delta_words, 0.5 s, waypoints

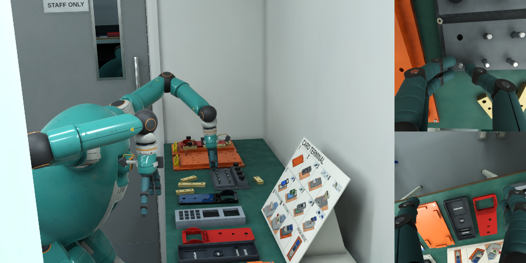R -157 549 1335, 0 100 1, 12 -1 99, 126, tips 0 -75 146, 12 74 147, -12 74 147. L 47 681 2018, 8 100 5, -3 6 -100, 14, tips 0 16 146, 12 -15 146, -12 -16 146. Base. Camera 720, -1 25 97, 100 4 0

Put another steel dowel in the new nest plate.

R right 0 L left 1 down 2 tipaway 0 close 7t500496500i500504500m500504500 B500500500
